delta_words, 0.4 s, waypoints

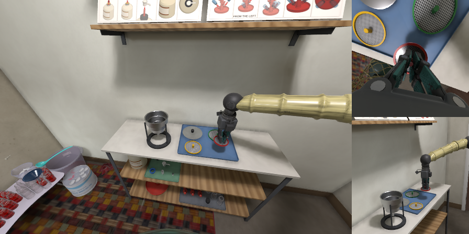R 262 479 486, -1 100 0, 100 1 -3, 7. Camera 596, 0 56 83, 100 0 0

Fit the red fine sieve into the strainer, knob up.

R left 124 up 70 away 35 ccw 9 close 7
